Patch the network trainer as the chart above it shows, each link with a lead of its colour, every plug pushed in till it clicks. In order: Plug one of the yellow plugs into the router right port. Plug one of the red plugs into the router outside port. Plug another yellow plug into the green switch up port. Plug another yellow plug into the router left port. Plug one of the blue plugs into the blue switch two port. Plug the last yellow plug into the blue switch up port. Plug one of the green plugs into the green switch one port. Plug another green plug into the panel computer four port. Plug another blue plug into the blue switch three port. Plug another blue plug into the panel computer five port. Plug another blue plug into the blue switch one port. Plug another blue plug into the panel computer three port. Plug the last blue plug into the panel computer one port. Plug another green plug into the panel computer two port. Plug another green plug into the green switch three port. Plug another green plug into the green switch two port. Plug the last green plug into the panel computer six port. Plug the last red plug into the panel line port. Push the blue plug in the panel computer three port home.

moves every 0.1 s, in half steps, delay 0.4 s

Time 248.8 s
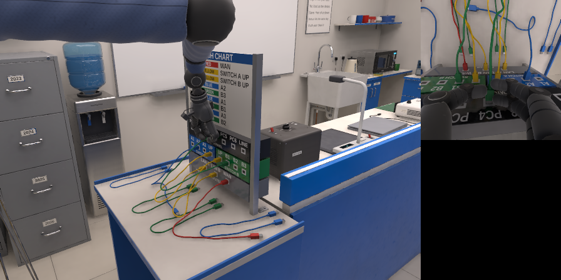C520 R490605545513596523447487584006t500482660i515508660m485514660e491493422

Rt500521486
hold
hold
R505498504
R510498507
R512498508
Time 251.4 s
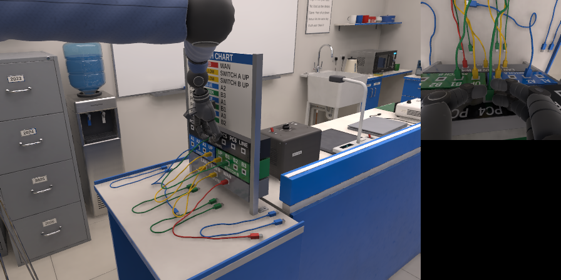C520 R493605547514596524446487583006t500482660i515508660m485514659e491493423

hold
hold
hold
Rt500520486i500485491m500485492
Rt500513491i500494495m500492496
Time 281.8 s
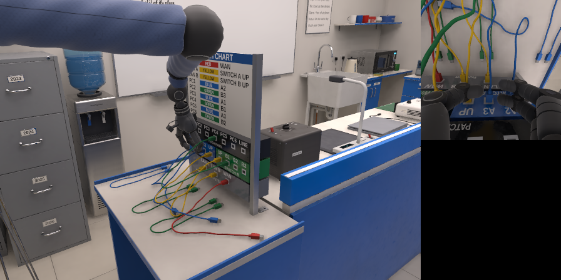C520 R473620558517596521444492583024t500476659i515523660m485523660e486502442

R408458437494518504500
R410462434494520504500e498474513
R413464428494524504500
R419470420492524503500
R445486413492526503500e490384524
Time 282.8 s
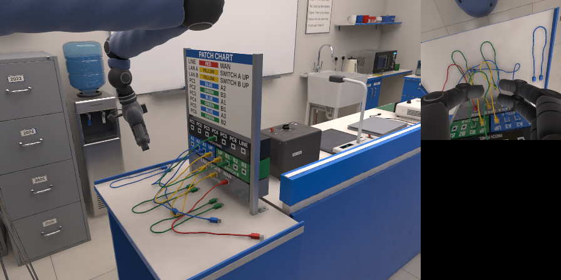C520 R433602522520597511472495596024t500476659i515523660m485523660e487485442

R588560470496526500500e512536448
R587558476495524497500
R587562476495522497500
R589562477497520496500
R591564478499518497500e503534466
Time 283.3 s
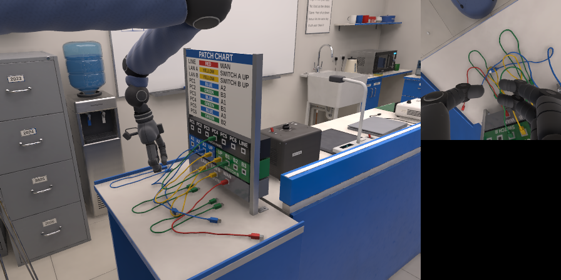C520 R451617504520598500497500600024t500476659i515523660m485523660e490484428

R590566479499516497500
R581560484499510497500
R567556486499506497500
R551546491
R534536494
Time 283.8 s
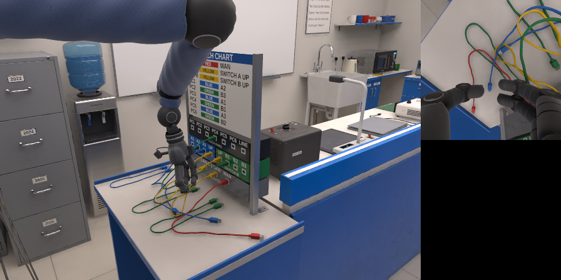C520 R476635498520598492516504599024t500476659i515523660m485523660e491493419

R517526497
R507514499e499508502
R500506500
R497500501
hold
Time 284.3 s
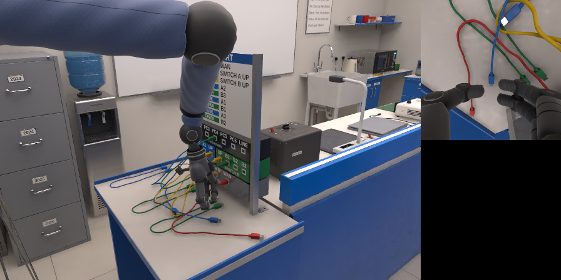C520 R491648495520598491521505598024t500476659i515523660m485523660e491502416

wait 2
R497500501
R497508501501498503500
R497520501501496507500
R500534500502496514500
R500544500502494519500
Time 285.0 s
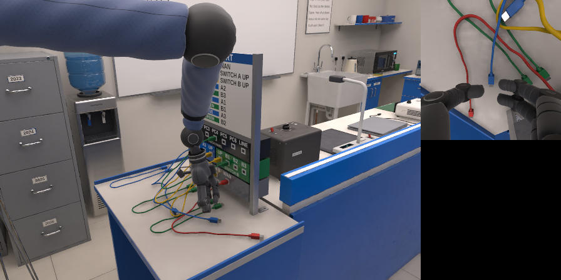C520 R492650495520597491520505598024t500476659i515523660m485523660e491502416

R500540500503496512500
R497532501
R496522500e496516507
R496514500
R497508501
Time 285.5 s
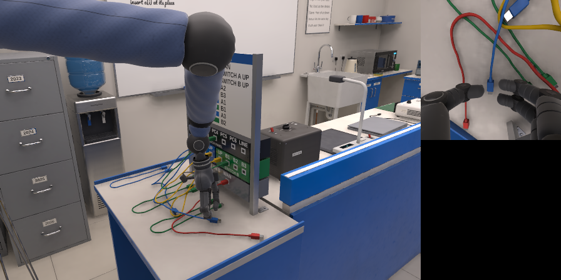C520 R492658495511599492517506598024t500476659i515523660m485523660e490507415

R498506499
hold
Ri500500501
hold
hold
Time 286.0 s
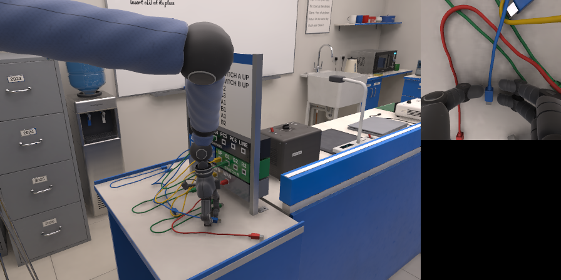C520 R492664495510599493516505599024t500476659i515523660m485523660e490511415

Rt500505500i500496501m500495500
hold
Ri500495501m500495500
R496498498t500503500i500495500m500495500
Rt500503500i500495500m500495500
R498498499t500498500i500495500m500500499
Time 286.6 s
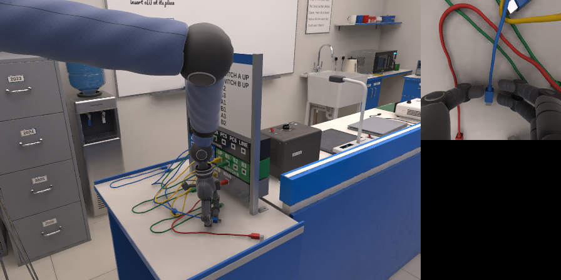C520 R492665495510599494516505599019t500479659i515521660m485521660e490511415

Ri500495500m500501499
R497500501i500495500
Ri500495500
Ri500496500
Rt500502499i500501500
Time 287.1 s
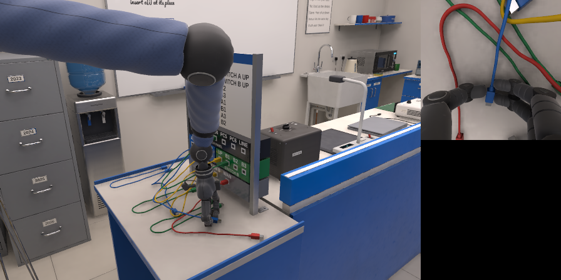C520 R492665495510599494516505599012t500481659i515513660m485517660e490511415

Rt500507497i500498498m500496498
Rt500511495i500494497m500493497
Rt500513494i500491496m500490496
hold
hold
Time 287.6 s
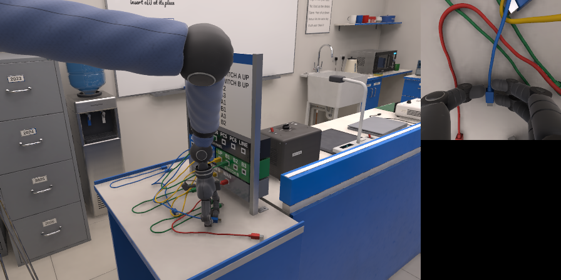C520 R492665495510599494516505599011t500479659i515510659m485517660e490511415

R498500499t500511494
Ri500490496
hold
R498498499
hold
R497500501
hold
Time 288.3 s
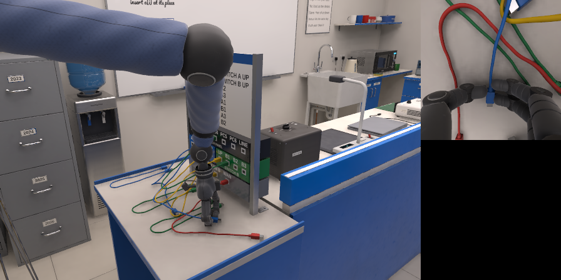C520 R492665495510599494516505599007t500483658i515509659m485516660e490512415

hold
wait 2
R496490498t500517490i500487493m500486493
R495480496t500518489i500486492m500485492
R494464495t500517490i500486492m500486493
R490450493t500514493i500489494m500489495
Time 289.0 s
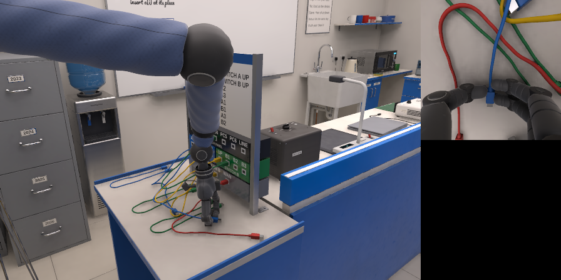C520 R492665495509599494516505599007t500483658i515509659m485516660e490512415

R486434489500496500500t500513493e507462477
R480420486500492500500e508450470
R470410483502486501500t500514492i500488494m500488494e507444463
R464404482502480501500t500516491i500486493m500486493
R460404483503476499500t500518489i500485491m500485492
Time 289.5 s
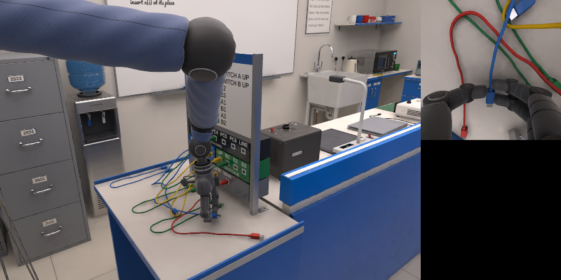C520 R491658493510599494516505599007t500483658i515509660m485515660e490508412

R455404487503474499500t500519489i500484491m500484492
R453404492503472499500
R453404501503470499500e499442475
R457408515503468499500e498442486
R464410533503468499500e498448499
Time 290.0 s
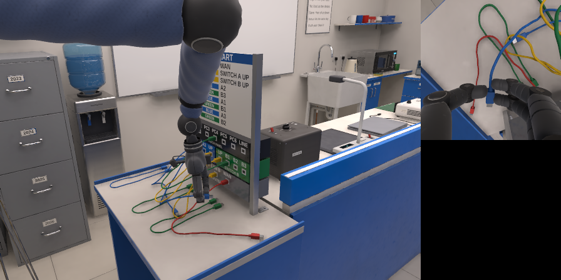C520 R484635489511599498501502600006t500483658i515509660m485515660e492493401

R480426555504470497500e498462517
R500438578504470497500e499468539
R519464589502472496500t500517489i500485491m500485492e500486549
R534480594504476497500t500514492i500488494m500488494e499492557
R545498591504478497500
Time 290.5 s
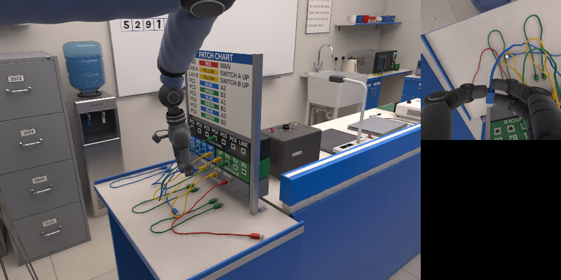C520 R473611491513599505474499596006t500483658i515509660m485515660e492478395

R552506581504482497500t500516490i500486492m500486493
R551512569504490497500t500518489i500484491m500485492
R548514557t500519488m500484491e498512541
R539512539501500498500e498508532
R529508527
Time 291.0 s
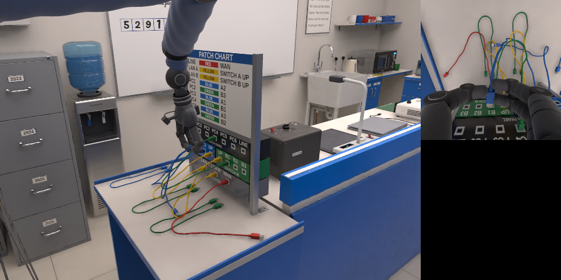C520 R479603514513598511451497587007t500483658i515509660m485515660e491473409

R517506515t500518489i500485491m500485492
R508502506t500514492i500488493m500488494
R501500503
R499498502
hold
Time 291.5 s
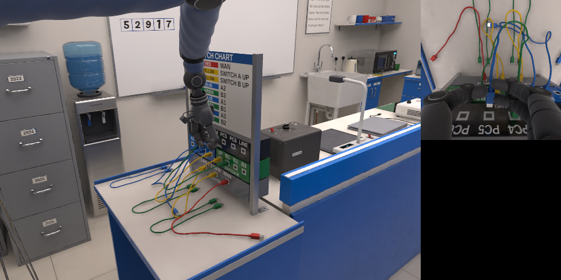C520 R491606528513598512447497585006t500483658i515509660m485515660e491475420

hold
hold
R499494502
R505490504500498500500
R508488506
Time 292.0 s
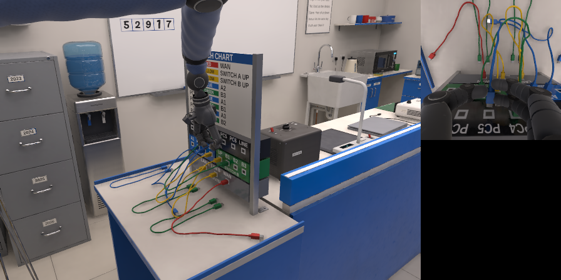C520 R493607529514598513447496585006t500483658i515509660m485515660e491476420

R510490507499498502500
R510494507
R507496508
R504500506
R505502504
R503502504
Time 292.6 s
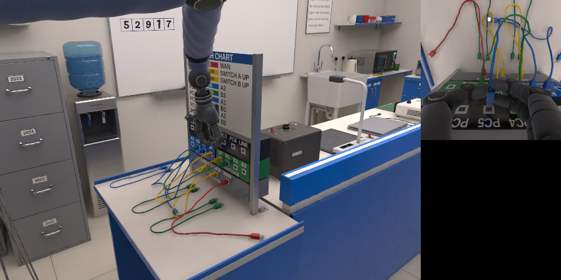C520 R495606530513598513446496584006t500483658i515509660m485515660e491476421

R503500504
R503498504
R503496504
hold
R499494502
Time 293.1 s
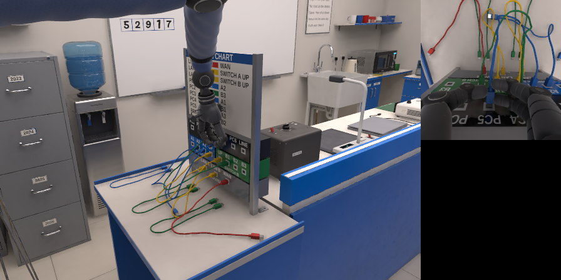C520 R497606532513598513446496584006t500483659i515509660m485515660e490476422

Rt500516491i500487493m500487493
R499496502t500518489i500485491m500485492
Rt500519488i500484491m500484491
R503496504
R505496507
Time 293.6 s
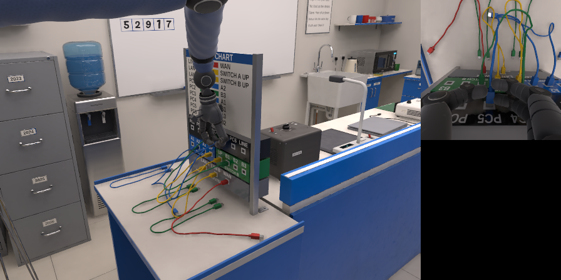C520 R498606532513598513446496584007t500483659i515509660m485515660e490477422

R507496508
R509494509
R511496510
R513496511
R514496511
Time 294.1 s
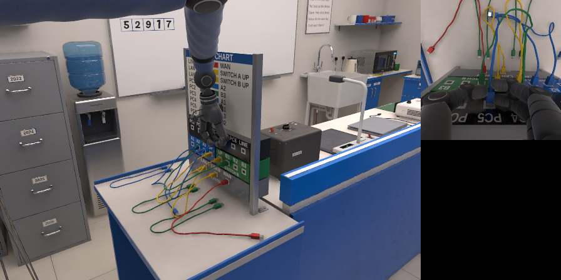C520 R499606533513598513446496584006t500483659i515509660m485515660e490477423

R515494514
hold
R509496509
hold
hold
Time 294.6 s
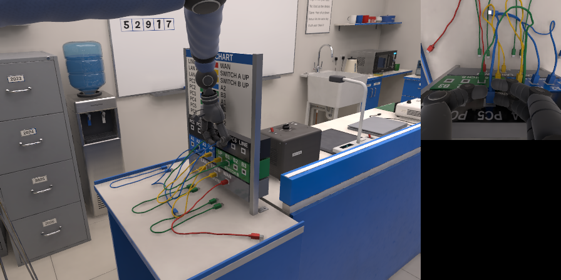C520 R500606533513598513446496584006t500483658i515509660m485515660e490477424

R512494512
R514494513
hold
hold
R507494508
R500494504e500494496
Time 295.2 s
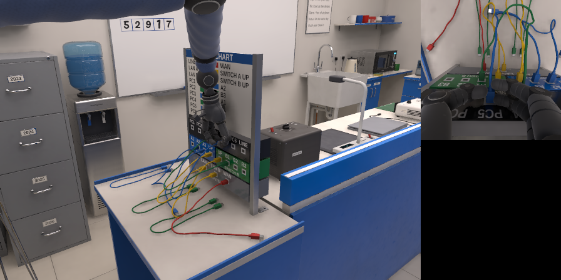C520 R501606534513598513445496584006t500483658i515509660m485515660e490477424

R495496502e500492496
R491494500
R495494502
R498496504
R500496504
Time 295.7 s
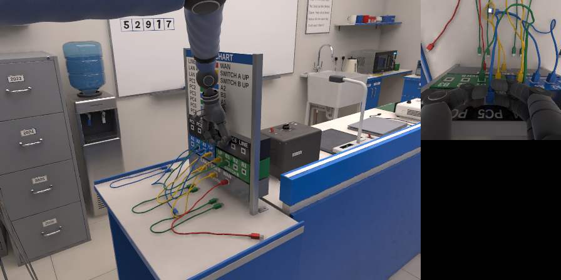C520 R501606534513598513445496584006t500483658i515509660m485515660e490477424

hold
hold
R497498501
hold
hold
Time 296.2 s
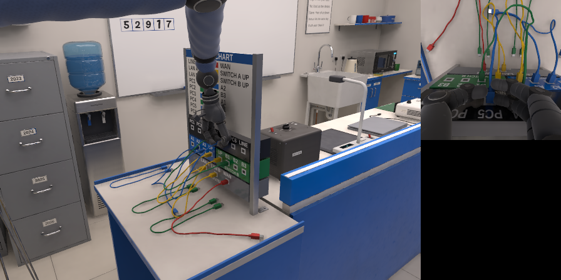C520 R501606534513598513445496584006t500483658i515509660m485515660e490476424

hold
R496496500
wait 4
Rt500513492i500491494m500489494
Rt500503497i500503498m500498498
Rt500497500i500510500m500504500
Rt500496500i500510501m500504500
Rt500496500i500508501m500504500
R497498501i500503500
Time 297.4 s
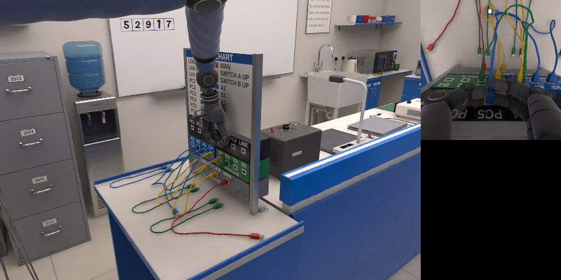C520 R501606534513598513445496584006t500483659i515509660m485515660e490476424

Rt500499500m500503500
hold
Rt500501500
Rm500503501
R493494501
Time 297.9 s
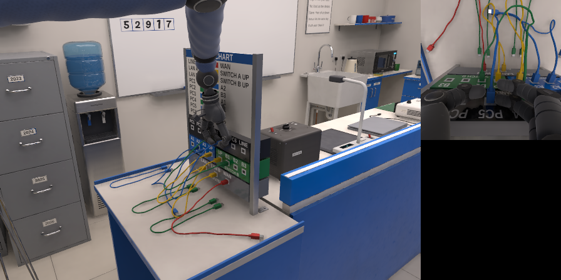C520 R501606533513598513446496584018t500478658i515520660m485519660e490476424

R486490497
R470486488
R454482475500500500500m500500501
R437478465m500498500
R418478458e502488474
R400484458496498503500e500486487
R389490463496498505500e500494496
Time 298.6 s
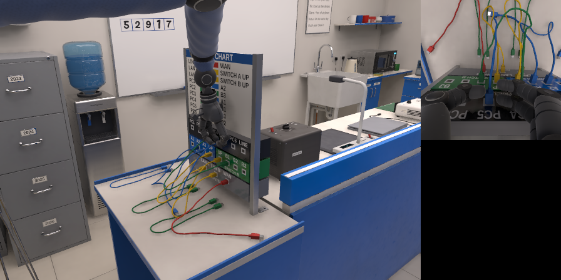C520 R498605533513598513446496584019t500479658i515520660m485521660e490476422

R383504470493498505500e500504509
R384518479492496507500e498516526
R387536489491496509500e497528547
R392548498491496509500e494536562
R398560508492496507500
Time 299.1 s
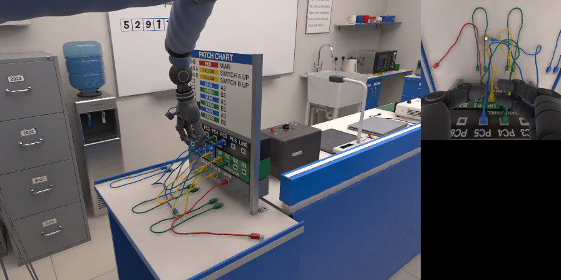C520 R475601522512599512445496583018t500479658i515520660m485520660e491472416

R404574515492496507500
R413580522492498507500
R425586526495498506500e481568571
R435594528496498505500
R447596527496498503500
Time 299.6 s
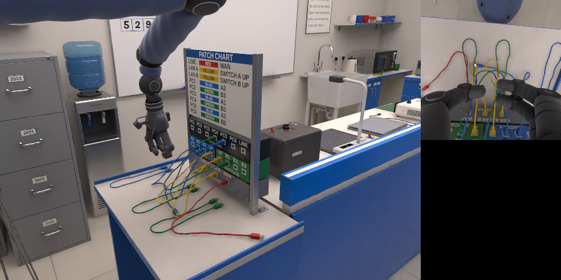C520 R447611519505600506442498582018t500479658i515520660m485520660e489479430

R457590524499498502500
R471578519e482564529
R483560512502500501500e488544516
R490544506
R495526502
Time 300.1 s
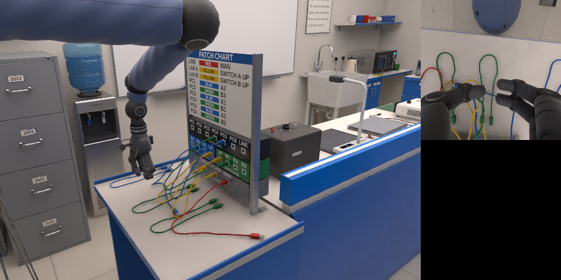C520 R428636526500600500441500581018t500479658i515520660m485520660e484498450

R496514500
hold
hold
hold
hold
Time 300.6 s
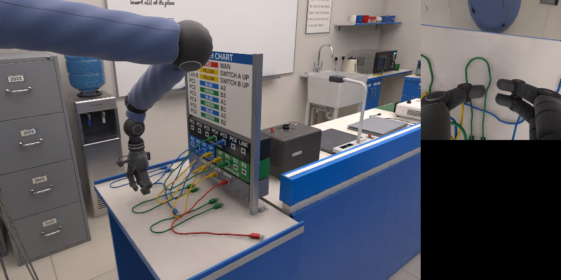C520 R423652529500600500441500580018t500479658i515520660m485520660e480510455

R498508499500498500500
R499522497500494500500
R499536497499490497500
R499542497499490497500
R496538498e493522505
R496530498500498500500
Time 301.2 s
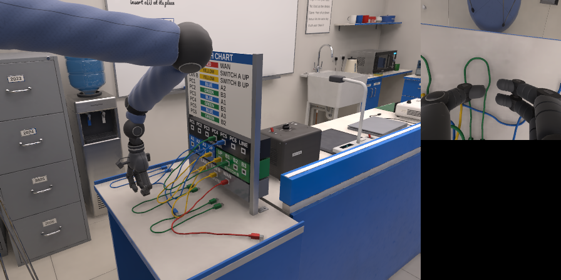C520 R423653529499600500440499580018t500479658i515520660m485520660e480511455

R498518499
R498510499
R497504501
hold
hold
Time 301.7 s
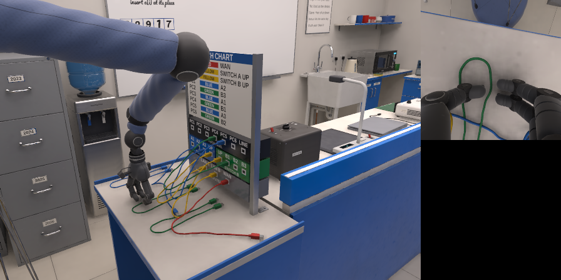C520 R424663528500600500435500576018t500479658i515520660m485520660e478517457

hold
Rt500504500i500495500m500495500
hold
Rt500504500m500495500
Rt500503500i500495500m500495500
Rt500503500m500495500
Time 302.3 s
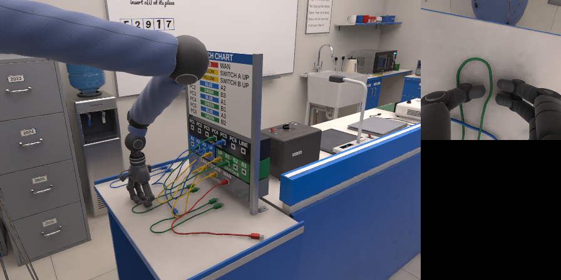C520 R424665528500600500435500576017t500479658i515520660m485519660e478518457

Rt500503500i500495500m500495500
Rt500504500i500495500m500495500
Rt500504500i500495500m500495500
Rt500504500i500495500m500495500
R498500499t500504500i500495500m500495500
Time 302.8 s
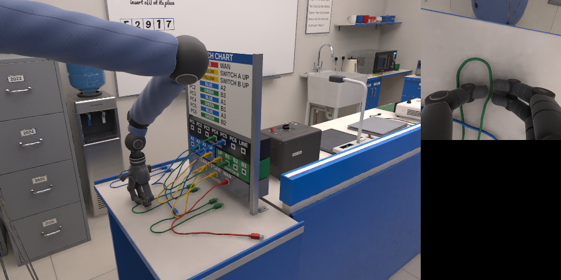C520 R424665528500600500435500576004t500485658i515512660m485511660e478518457

Rt500505500i500495500
Rt500505497i500496498m500496498
Rt500510494i500492495m500492495
Rt500513491i500489493m500488493
hold
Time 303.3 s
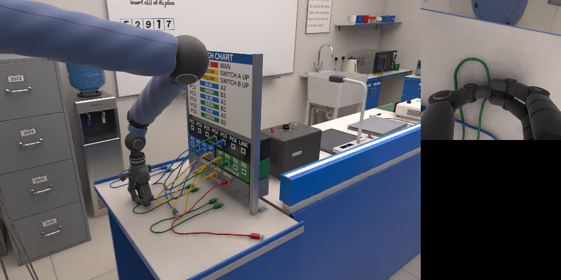C520 R424665528500600500435500576000t500489660i515507661m485506661e478518457

hold
hold
R496488500
R494476499
R492456498500494500500
